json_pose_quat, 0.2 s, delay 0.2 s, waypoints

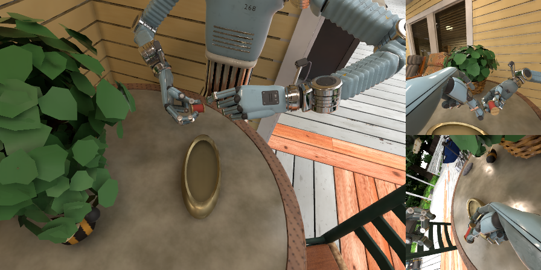R 407 -37 885, -13 99 -2, 80 9 -59, 21, tips 16 72 126, 26 109 127, 6 109 127, -9 65 57, -22 62 50. L 443 58 968, -40 -53 -75, -59 77 -23, 39, tips 17 -45 128, 16 -133 128, 7 -69 81, -10 -63 71, -21 -61 62. Camera 925 118 1372, -64 -15 -75, -30 95 7
{"right": {"position": [0.407, -0.037, 0.885], "rotation": [0.644, -0.614, -0.362, -0.277], "gripper": 0.021, "thumb": [0.016, 0.072, 0.126], "index": [0.026, 0.109, 0.127], "middle": [0.006, 0.109, 0.127], "ring": [-0.009, 0.065, 0.057], "little": [-0.022, 0.062, 0.050]}, "left": {"position": [0.443, 0.058, 0.968], "rotation": [0.285, 0.261, -0.897, 0.212], "gripper": 0.039, "thumb": [0.017, -0.045, 0.128], "index": [0.016, -0.133, 0.128], "middle": [0.007, -0.069, 0.081], "ring": [-0.010, -0.063, 0.071], "little": [-0.021, -0.061, 0.062]}}

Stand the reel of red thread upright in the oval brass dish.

{"right": {"position": [0.435, -0.028, 0.875], "rotation": [0.532, -0.676, -0.430, -0.275], "gripper": 0.007, "thumb": [0.017, 0.079, 0.125], "index": [0.025, 0.102, 0.126], "middle": [0.006, 0.102, 0.125], "ring": [-0.010, 0.065, 0.057], "little": [-0.021, 0.062, 0.051]}, "left": {"position": [0.463, 0.100, 0.992], "rotation": [0.291, 0.265, -0.895, 0.210], "gripper": 0.040, "index": [0.017, -0.133, 0.127], "ring": [-0.009, -0.063, 0.071], "little": [-0.020, -0.061, 0.062]}}
